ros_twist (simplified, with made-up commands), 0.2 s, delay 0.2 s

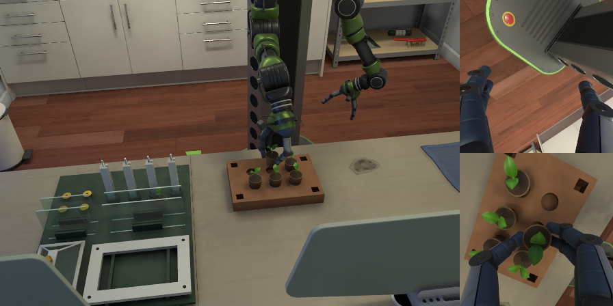R 458 -455 842, 2 -26 -97, -100 -7 0, 29, tips 0 -24 144, 12 22 146, -12 23 146. L 78 217 561, -28 -20 -94, -77 -53 34, 126, tips 0 75 145, 12 -74 147, -12 -74 147. Base. Camera 1222 -1052 1640, -67 39 -63, 53 85 -3

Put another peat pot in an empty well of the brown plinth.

right_twist: {linear: {x: 0.004, y: -0.001, z: -0.032}, angular: {x: 0.00, y: 0.00, z: 0.00}}
right_gripper: {position: 0.014}
right_thumb: {thumb_x: 0.000, thumb_y: 0.000, thumb_z: 0.000}
right_index: {index_x: 0.000, index_y: 0.000, index_z: 0.000}
right_middle: {middle_x: 0.000, middle_y: 0.000, middle_z: 0.000}
left_twist: {linear: {x: 0.000, y: 0.000, z: 0.000}, angular: {x: 0.00, y: 0.00, z: 0.00}}
left_gripper: {position: 0.126}
left_thumb: {thumb_x: 0.000, thumb_y: 0.000, thumb_z: 0.000}
left_index: {index_x: 0.000, index_y: 0.000, index_z: 0.000}
left_middle: {middle_x: 0.000, middle_y: 0.000, middle_z: 0.000}
cmd_vel: {linear: {x: 0.000, y: 0.000}, angular: {z: 0.00}}
